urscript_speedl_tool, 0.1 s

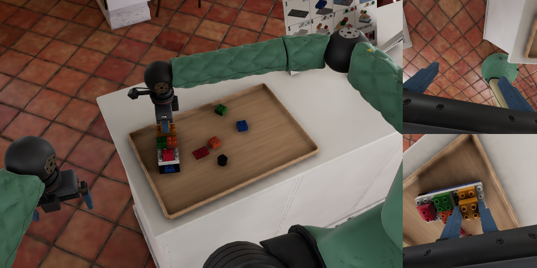R -105 942 746, 0 100 0, -13 0 99, 30. L -309 803 387, 0 100 0, 97 0 26, 110. Base. Camera 1033, 1 80 60, 100 -1 0

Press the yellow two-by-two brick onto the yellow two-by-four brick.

speedl(in_tool([0.001, -0.002, 0.013, 0.00, 0.00, 0.00]), a=5) # right
rq_move(208) # right
speedl(in_tool([-0.003, 0.003, -0.003, 0.00, 0.00, 0.00]), a=5) # left
rq_move(0) # left
set_base([0.000, 0.000, 0.00])
